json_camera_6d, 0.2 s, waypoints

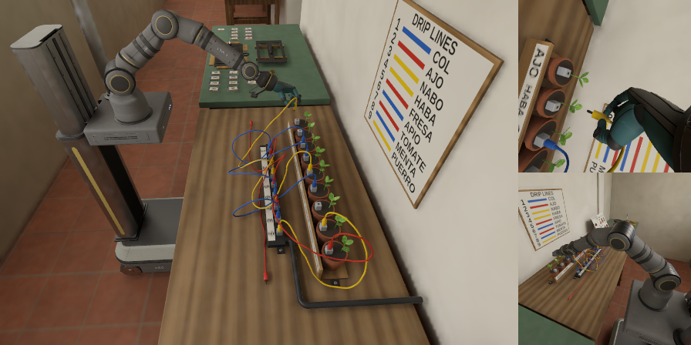R 141 -250 1108, 51 86 -3, 79 -45 42, 0, tips 15 31 90, 15 51 91, 5 38 53. Base. Camera 1613, 0 -71 -70
{"arm": {"position": [0.141, -0.250, 1.108], "rotation": [-0.352, 0.240, 0.905, 0.788, -0.446, 0.425], "gripper": 0.000, "thumb": [0.015, 0.031, 0.090], "index": [0.015, 0.051, 0.091], "middle": [0.005, 0.038, 0.053]}, "base": [0.000, 0.000, 0.000]}

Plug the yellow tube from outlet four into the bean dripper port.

{"arm": {"position": [0.167, -0.204, 1.129], "rotation": [-0.336, 0.294, 0.895, 0.779, -0.447, 0.439], "gripper": 0.000, "thumb": [0.016, 0.042, 0.084], "index": [0.017, 0.042, 0.086], "middle": [0.005, 0.038, 0.053]}, "base": [0.000, 0.000, 0.000]}
